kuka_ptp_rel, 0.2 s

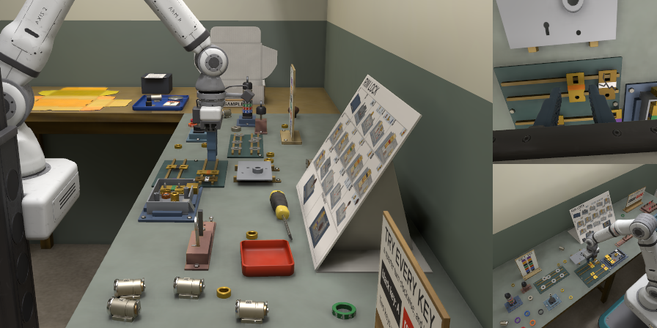R joints 79 25 117 0 38 13, 151 -449 62, 0 0 -100, -100 3 0, 36. Torso joints 438. Base. Camera -1219 -508 452, 96 -2 -29, -2 -100 0

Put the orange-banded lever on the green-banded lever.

PTP_REL {A1 -0.05, A2 1.43, A3 0.63, A4 -0.65, A5 -2.37, A6 0.58}
